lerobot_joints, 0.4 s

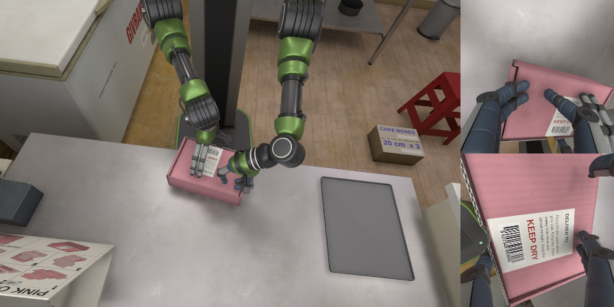R joints -22 13 69 14 -99 39, 509 -51 850, 30 -9 -95, 91 -29 31, 126, tips 0 -75 145, 12 72 148, -12 71 148. L joints -6 31 39 56 -78 73, 607 38 877, -1 -24 -97, -11 -96 24, 23, tips 0 19 145, 12 -21 147, -12 -21 147. Torso joints 785. Base. Camera 955 -34 1624, -51 8 -85, 2 100 8
{"right_j1.pos": -21.7, "right_j2.pos": 13.4, "right_j3.pos": 68.5, "right_j4.pos": 14.2, "right_j5.pos": -98.7, "right_j6.pos": 39.4, "right_grip.pos": 100, "right_thumb_x.pos": 0.0, "right_thumb_y.pos": -75.5, "right_thumb_z.pos": 145.3, "right_index_x.pos": 11.5, "right_index_y.pos": 71.6, "right_index_z.pos": 147.7, "right_middle_x.pos": -11.5, "right_middle_y.pos": 71.0, "right_middle_z.pos": 147.6, "left_j1.pos": -6.5, "left_j2.pos": 31.4, "left_j3.pos": 39.2, "left_j4.pos": 55.7, "left_j5.pos": -77.8, "left_j6.pos": 73.1, "left_grip.pos": 18, "left_thumb_x.pos": 0.0, "left_thumb_y.pos": 19.3, "left_thumb_z.pos": 145.4, "left_index_x.pos": 11.5, "left_index_y.pos": -20.7, "left_index_z.pos": 147.4, "left_middle_x.pos": -11.5, "left_middle_y.pos": -20.6, "left_middle_z.pos": 147.5, "t1.pos": 784.8, "forward.pos": 0.0, "left.pos": 0.0, "turn_left.pos": 0.0}

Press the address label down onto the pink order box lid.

{"right_j1.pos": -19.6, "right_j2.pos": 15.1, "right_j3.pos": 66.2, "right_j4.pos": 11.6, "right_j5.pos": -99.9, "right_j6.pos": 31.2, "right_grip.pos": 100, "right_thumb_x.pos": 0.0, "right_thumb_y.pos": -75.9, "right_thumb_z.pos": 145.5, "right_index_x.pos": 11.5, "right_index_y.pos": 73.7, "right_index_z.pos": 146.7, "right_middle_x.pos": -11.5, "right_middle_y.pos": 73.2, "right_middle_z.pos": 147.1, "left_j1.pos": -6.4, "left_j2.pos": 32.0, "left_j3.pos": 37.3, "left_j4.pos": 55.9, "left_j5.pos": -77.2, "left_j6.pos": 72.2, "left_grip.pos": 24, "left_thumb_x.pos": 0.0, "left_thumb_y.pos": 19.4, "left_thumb_z.pos": 145.0, "left_index_x.pos": 11.5, "left_index_y.pos": -30.5, "left_index_z.pos": 149.5, "left_middle_x.pos": -11.5, "left_middle_y.pos": -25.5, "left_middle_z.pos": 148.7, "t1.pos": 784.6, "forward.pos": -0.1, "left.pos": 0.0, "turn_left.pos": 0.0}
